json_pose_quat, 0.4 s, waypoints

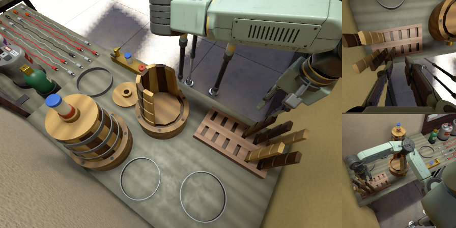R 590 307 241, -2 -8 -100, -32 -94 8, 30. Base. Camera 914 148 652, -41 -19 -89, -41 91 -1
{"arm": {"position": [0.590, 0.307, 0.241], "rotation": [0.041, 0.985, -0.165, -0.005], "gripper": 0.030}, "base": [0.000, 0.000, 0.000]}

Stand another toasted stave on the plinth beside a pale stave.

{"arm": {"position": [0.591, 0.342, 0.230], "rotation": [0.038, 0.996, -0.086, -0.003]}}
